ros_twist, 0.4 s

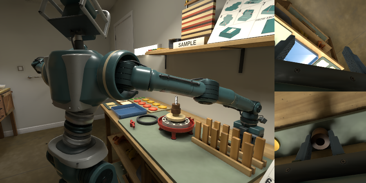R 478 -622 37, 1 0 -100, -48 -87 0, 36. L 302 359 353, 0 0 -100, 0 100 0, 110. Base. Camera -351 -561 461, 80 56 -20, 57 -82 -2

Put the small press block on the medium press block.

right_twist: {linear: {x: 0.023, y: 0.065, z: 0.144}, angular: {x: 0.00, y: 0.00, z: 0.19}}
right_gripper: {position: 0.000}
left_twist: {linear: {x: 0.000, y: 0.000, z: 0.000}, angular: {x: 0.00, y: 0.00, z: 0.00}}
left_gripper: {position: 0.110}
cmd_vel: {linear: {x: 0.000, y: 0.000}, angular: {z: 0.000}}
